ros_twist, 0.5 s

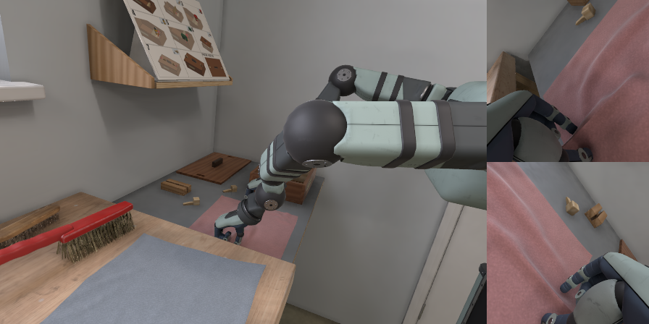R 565 -134 813, 1 -1 -100, 100 4 1, 19, tips 12 16 105, 12 59 106, 6 37 62, -8 34 55. L 548 112 813, 0 -1 -100, -100 -4 0, 12, tips 12 -20 105, 13 -53 106, 5 -36 62, -8 -34 55. Base. Camera 308 689 1259, 34 -88 -32, -92 -39 10

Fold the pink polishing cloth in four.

right_twist: {linear: {x: 0.000, y: 0.000, z: 0.000}, angular: {x: 0.00, y: 0.00, z: 0.00}}
right_gripper: {position: 0.001}
right_thumb: {thumb_x: 0.000, thumb_y: 0.008, thumb_z: 0.000}
right_index: {index_x: 0.000, index_y: 0.006, index_z: 0.000}
right_middle: {middle_x: 0.000, middle_y: 0.000, middle_z: 0.000}
right_ring: {ring_x: 0.000, ring_y: 0.000, ring_z: 0.000}
left_twist: {linear: {x: 0.000, y: 0.000, z: 0.000}, angular: {x: 0.00, y: 0.00, z: 0.00}}
left_gripper: {position: 0.000}
left_thumb: {thumb_x: 0.000, thumb_y: -0.015, thumb_z: 0.000}
left_index: {index_x: 0.002, index_y: 0.014, index_z: -0.001}
left_middle: {middle_x: 0.000, middle_y: 0.000, middle_z: 0.000}
left_ring: {ring_x: 0.000, ring_y: 0.000, ring_z: 0.000}
cmd_vel: {linear: {x: 0.000, y: 0.000}, angular: {z: 0.000}}
